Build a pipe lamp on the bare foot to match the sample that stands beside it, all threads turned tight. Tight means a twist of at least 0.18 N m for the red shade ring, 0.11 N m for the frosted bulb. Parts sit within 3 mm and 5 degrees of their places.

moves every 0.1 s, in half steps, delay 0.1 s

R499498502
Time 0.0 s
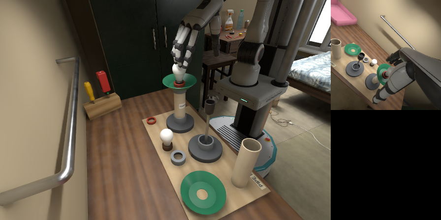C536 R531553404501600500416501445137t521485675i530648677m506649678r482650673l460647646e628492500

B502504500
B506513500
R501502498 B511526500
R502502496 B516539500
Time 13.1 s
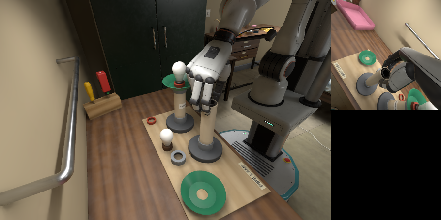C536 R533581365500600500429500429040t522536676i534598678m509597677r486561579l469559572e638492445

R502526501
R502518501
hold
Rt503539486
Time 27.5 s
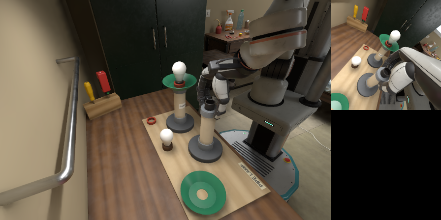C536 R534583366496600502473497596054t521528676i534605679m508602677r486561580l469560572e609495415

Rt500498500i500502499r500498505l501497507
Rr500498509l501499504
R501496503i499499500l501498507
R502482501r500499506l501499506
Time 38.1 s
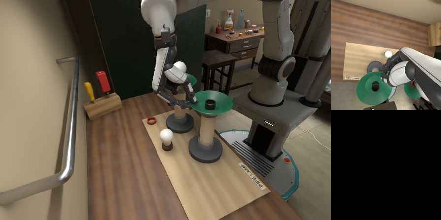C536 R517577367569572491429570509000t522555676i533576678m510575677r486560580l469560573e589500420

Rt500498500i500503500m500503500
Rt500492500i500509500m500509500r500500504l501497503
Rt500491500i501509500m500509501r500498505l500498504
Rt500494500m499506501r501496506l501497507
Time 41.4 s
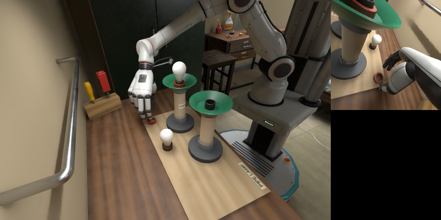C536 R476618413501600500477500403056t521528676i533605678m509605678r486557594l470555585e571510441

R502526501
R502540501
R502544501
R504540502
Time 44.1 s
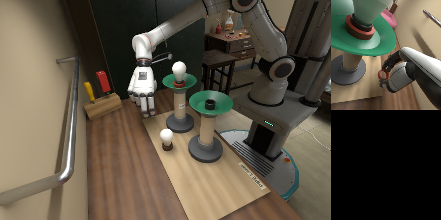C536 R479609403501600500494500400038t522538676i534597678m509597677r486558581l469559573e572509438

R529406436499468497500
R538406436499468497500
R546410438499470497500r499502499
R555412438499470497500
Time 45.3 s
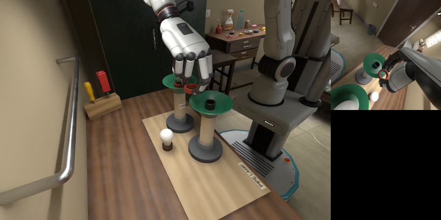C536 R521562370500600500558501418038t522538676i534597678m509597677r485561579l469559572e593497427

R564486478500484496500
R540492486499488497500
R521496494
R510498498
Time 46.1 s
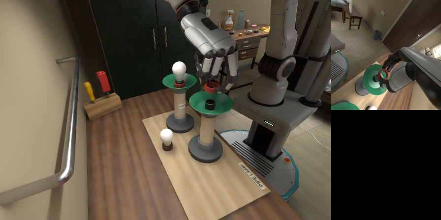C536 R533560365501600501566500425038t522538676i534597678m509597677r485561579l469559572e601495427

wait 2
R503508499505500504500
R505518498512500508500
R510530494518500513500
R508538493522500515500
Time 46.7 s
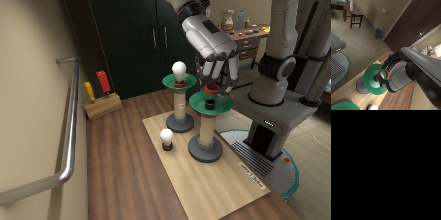C536 R533562365498600505566505425038t522538676i534597678m509597677r485561579l469559572e602495427

R507536495514500512500
R503526499
R501516503
R500512504
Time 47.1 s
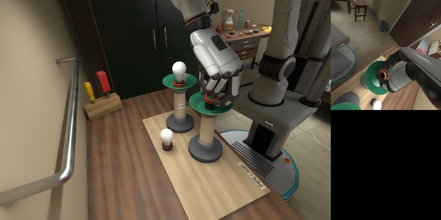C536 R534570364491598516565518426038t522538676i534597678m509597677r485561579l469559572e604494426

R500508504
R497504505498498499500
R496502507492498494500
R494502508486500488500
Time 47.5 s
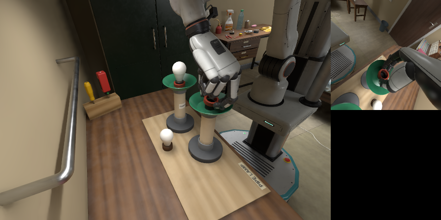C536 R534572365491598515565517426038t522538676i534597678m509597677r485561579l469559572e604494426

R496502509484500488500
R496502507486500488500
R497500505491500491500
hold
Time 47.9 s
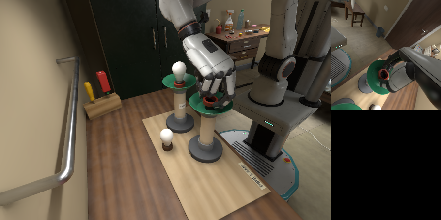C536 R533572365500600504567503425038t522538676i534597678m509597677r485561579l469559572e600495426

hold
hold
R502504501
R502510501
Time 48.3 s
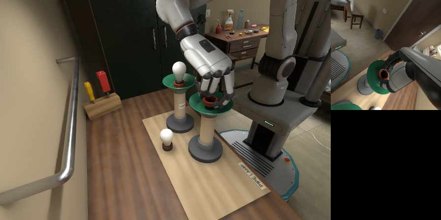C536 R533572365501600503567501425038t522538676i534597678m509597677r485561579l469559572e599495426

R504514502
R504512502
hold
R502500501
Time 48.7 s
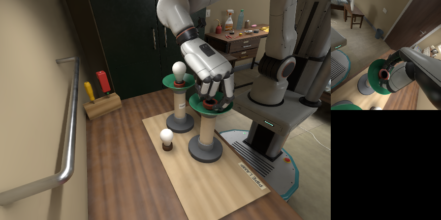C536 R533575365501600503567501425038t522537676i534597678m509597677r485561579l469559572e599495426

hold
hold
R502500501502540501500t501533489i497483495m500485495
R502500501502578501500t501528491i498485496m500487496
R503500504501590503500t500525493i498487497m500489497
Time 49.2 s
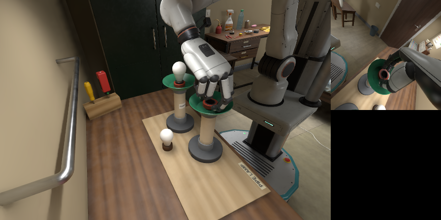C536 R533575365502600504550502413039t522537676i534597677m509597677r485561579l469559572e602494428

R503500504499588502500t500522494i498489497m500491497
R503500504498584504500t501520495i498490498m500491498
R503500504500578504500t502520495i498491498m499492498
R503500504500572504500t502519496
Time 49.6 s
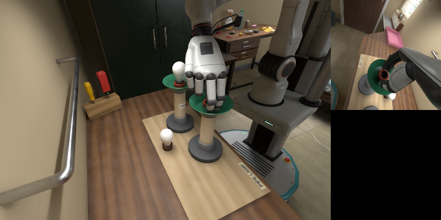C536 R533575365505600502488503401040t520536676i534597678m510597677r485561579l469559572e620491435

R501500503500564504500t502518496
R501500503501558503500i499491498m500492498
R501500503501554503500t502517496
R501500503501552503500
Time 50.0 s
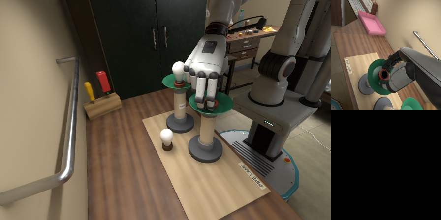C536 R533576365505600501444503418040t521536676i533597678m509597677r485561579l469559572e634491442

R504500502502550501500
R504500502502548501500
R504500502502546501500
R504500502502546501500
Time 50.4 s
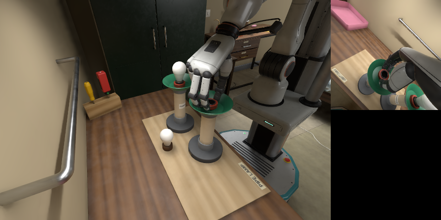C536 R533576365504600499417503444040t521536676i534597678m509597678r485561579l469559572e639492446

R502500501502548501500
R502500501502552501500
R502500501503558499500
R502500501503566499500
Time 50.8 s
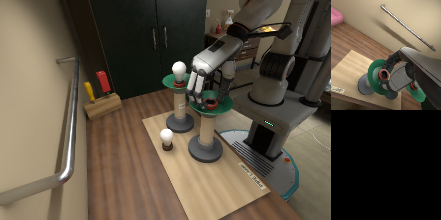C536 R533576365503600498402502479040t521536676i534597678m509597678r485561579l469559572e638492448

R502500501502570501500
R502500501503582499500
R502500501501596498500
R501500498501604498500
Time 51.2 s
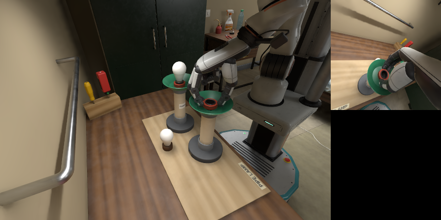C536 R533575365501600497407502537040t522536676i534597678m509597678r485561579l469559572e629491442

R501500498504604497500
R501500498502606496500
R500500500502606496500
R500500500502598496500
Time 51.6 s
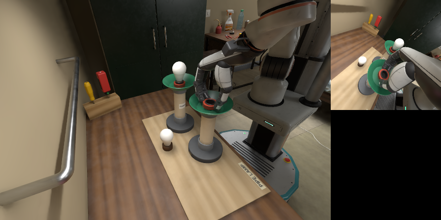C536 R533575365498600497461502592040t522536676i534597678m509597678r485561579l469559572e615492423

R500500500501588498500
R500500500499556497500
R500500500499522497500
hold
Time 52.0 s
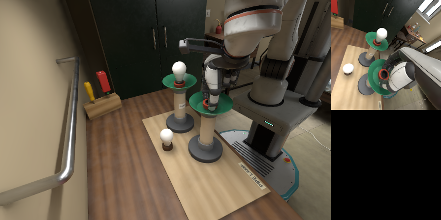C536 R533575365497600499513501599040t521536676i534597678m509597678r485561579l469559572e602498410

hold
R502498501t501510498i499495499m500495499
Rt500502500i500499500m500499500
Rt500499500i500501500m500501500
Rt500499500i500501500m500501500
Rt500498500i500502500m500502500
Rt500498500i500502500m500502500
Rt500497500i500503500m500504500
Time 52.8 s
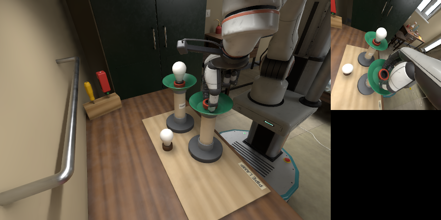C536 R533575365498600499513501599044t522534677i534600678m509600678r485561579l469559572e602498410

Rm500502500
Rt500498500i500501500r500499502l500499502
Rr501500505l501496504
R501498503501484498500t500499500r501498505l500499506
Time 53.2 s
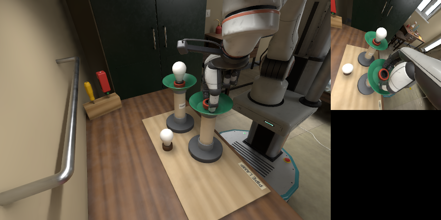C536 R533575365498600499513501599050t522531677i534603678m509603678r486560581l469559573e602498410

R501496503504448497500r501497509l500499504
R501496503504416497500r500498507l501499507
R503496504501400498500r499501505
R503496504500394500500r499500503l501499504
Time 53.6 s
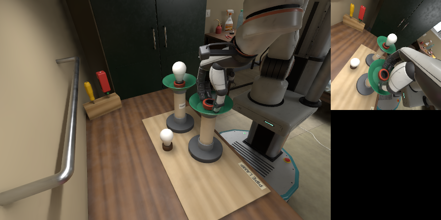C536 R533575365501600501468500595051t521531677i534603678m509602678r486558591l469556581e608496414

R503496504499394502500l501500502
R503496504499396502500r500499502
R503496504496400503500l500500501
R503498504496404503500
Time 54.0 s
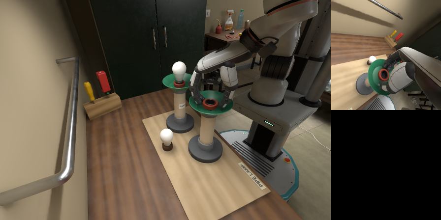C536 R533576365502600502410501543051t521531677i534603678m509602678r486557593l470555584e623491433

R502498505496416503500
R502496505496426500500
R500496504496436500500
R498496504496444503500
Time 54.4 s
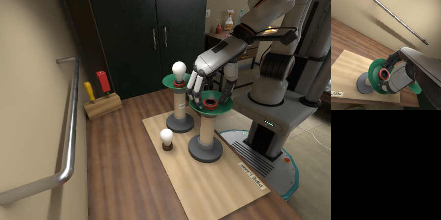C536 R534576365502600502402502482051t521531677i534603678m509602678r486557594l469555585e635492447

R498498504496450503500
R498498504497454501500
R498500504498456499500
R499498502496456498500
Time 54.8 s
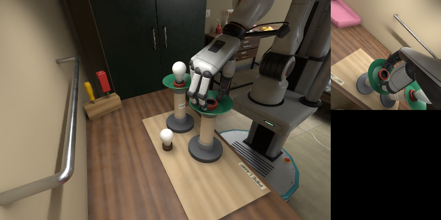C536 R534576365501600502415502447051t521531677i534603678m509602678r486557594l469555585e639492448

R499498502496456500500
R499500502498454499500
R497500501498452499500
R497498501496450498500
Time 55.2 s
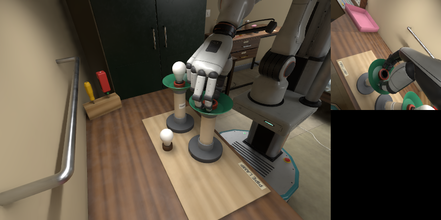C536 R534576366501600502439502421051t521531677i534603678m509602678r486557594l469555585e638492445

R499500502496446498500
R497500501499440497500
R497500501499434497500
R497500501499428497500
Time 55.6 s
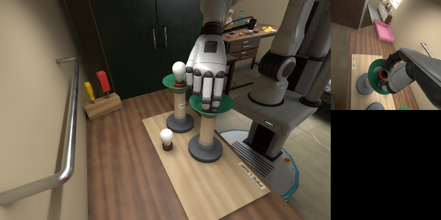C536 R533575366500600501478501402051t521531677i534603678m509602678r486557594l469555585e630491440

R497500501499420497500
R498500499500414496500
R498500499500414496500
R498500499502418496500t500502500i500498500m500498500
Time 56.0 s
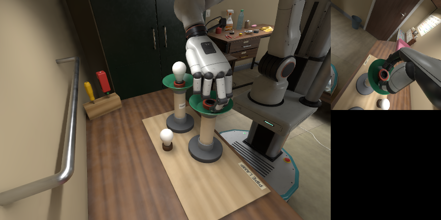C536 R533575365499600500538500408051t521531677i534603678m509602678r486557594l469555585e613492433

R498500499502444496500t500507500i500492500m500492500
R500500500t500503500i500496500m500497500
Rt500505499i499498499m500498499r500500499l501500499
Rt501511498i499496499m500497498r500500496l501501496
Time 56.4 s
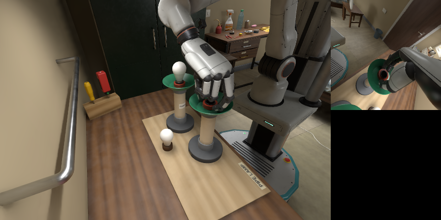C536 R533575365500600500566500425043t521534677i534599678m509598678r486557594l469555585e601495427

R501498503501500498500t501516496i499492498m500493497
R502498501501502498500r500500496l501501496
R504498502500532500500t501515497i499490498m500492498r500500496l501501496
R503498504500570500500i499491498r500500496
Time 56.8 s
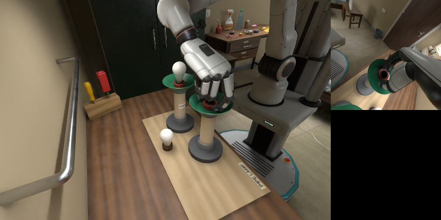C536 R533575365501600501564500423040t521537676i534598678m509597677r486557589l470556580e600495427

R503498504500586500500r500501496l500501497
R503498504499588502500t503516496r500501496l500501497
R505498504498584504500
R505498503498576504500r500501496l500501497
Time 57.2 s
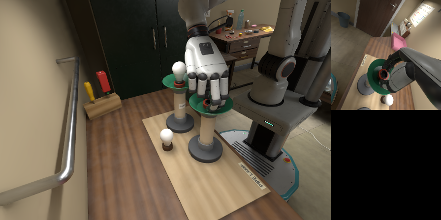C536 R533576365503600501506501400040t521537676i534598678m509597677r486558584l470558575e616491434

R504498502498570504500
R504498502500564504500
R504498502500560504500r499502499l500501499
R504498502500554504500
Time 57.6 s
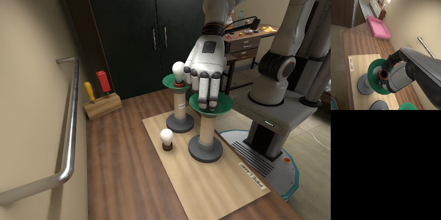C536 R533576365503600501455502411040t521537676i534598678m509597677r486559580l469559573e632491440

R504498502501550503500
R504498500501548503500
R504498500501546503500
R504498500501544503500
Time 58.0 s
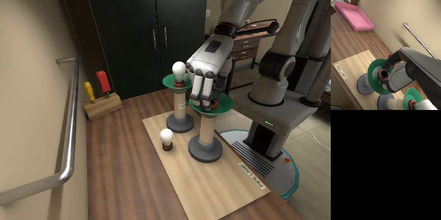C536 R533576366502600500425501434040t521537676i534598678m509597677r486560580l469560572e639492446

R503498499502544501500
R503498499502546501500
R503498499502548501500
R503498499502554501500
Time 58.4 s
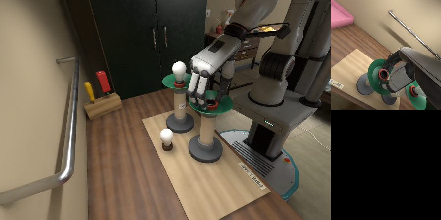C536 R534576366501600500407501464040t521537676i534598678m509597678r486560580l469560572e639492449

R503498499502562501500
R503498499502568501500
R501498498502576501500
R501498498503588499500
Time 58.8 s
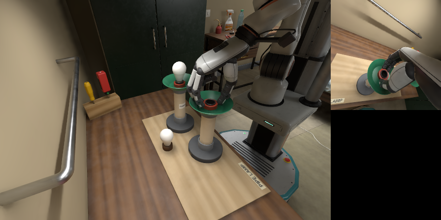C536 R534576366500600499401501512040t522537676i534598678m509597678r486560580l469560572e633491446

R499498497503596499500
R499498497503602499500
R499498497503606499500
R499498497501604498500
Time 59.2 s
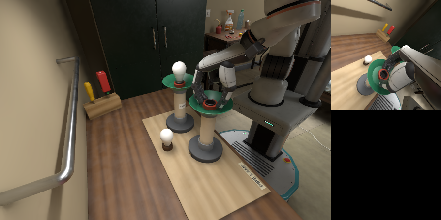C536 R534576365499600499435500576040t522537676i534598678m509597678r486560580l469560572e620491429

R498498499502602496500
R498498499502596496500
R498498499501576498500
R497498501501538498500
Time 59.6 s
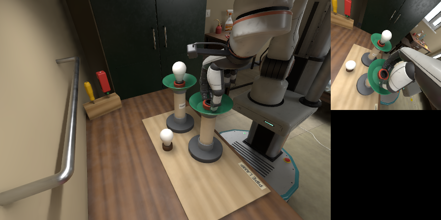C536 R533576365499600501504499600040t521537676i534598678m509597678r486560580l469560572e604497412

R499498502
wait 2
Rt502509498i499494499m500495498
Rt500502500i500499500m500499500
Rt500499500i500501500m500501500
